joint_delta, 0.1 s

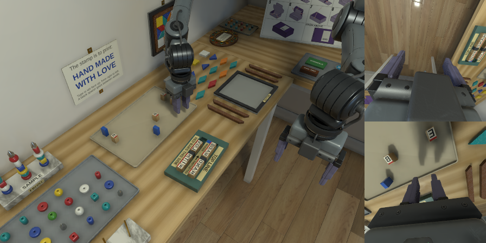R joints -26 21 -21 101 -22 -68 -28, 206 -196 68, 0 0 -100, -97 24 0, 30. L joints -15 -9 12 115 -35 -100 20, 330 240 216, 0 0 -100, 0 -100 0, 94. Torso joints 772. Base. Camera 778 247 725, -56 -43 -71, -60 80 -1

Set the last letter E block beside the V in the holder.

R429447594521559511604500 L500500499501500500501500 B500500500
